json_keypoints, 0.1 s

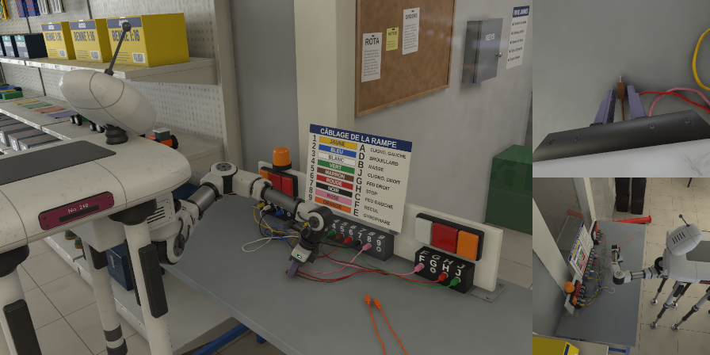R 617 -118 15, -16 40 -90, 93 37 0, 23. Base. Camera -261 -979 800, 63 69 -35, 72 -69 -6
{"arm": {"points": [636.2, -166.4, 123.4, 597.2, -126.2, 15.1, 637.1, -110.4, 15.1]}, "base": [0.0, 0.0, 0.000]}

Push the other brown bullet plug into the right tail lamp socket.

{"arm": {"points": [636.3, -165.5, 121.4, 607.0, -121.3, 13.2, 626.6, -113.5, 13.1]}, "base": [0.0, -0.2, 0.000]}
